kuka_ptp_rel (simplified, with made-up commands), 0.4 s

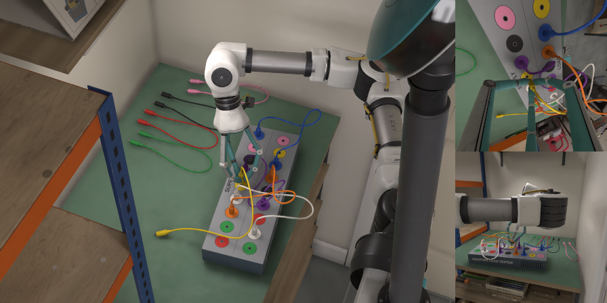R joints 97 72 -87 92 -70 102 63, 456 -337 95, -27 27 -92, -70 60 38, 8, tips 0 -12 198, 9 6 197, -8 6 197. Torso joints 245. Base. Camera 89 586 1486, 24 -56 -79, -92 -39 -1

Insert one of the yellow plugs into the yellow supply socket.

PTP_REL {A1 -1.62, A2 0.32, A3 -0.32, A4 -0.05, A5 -0.61, A6 -2.01, A7 -1.15}
GRIP(0.0)
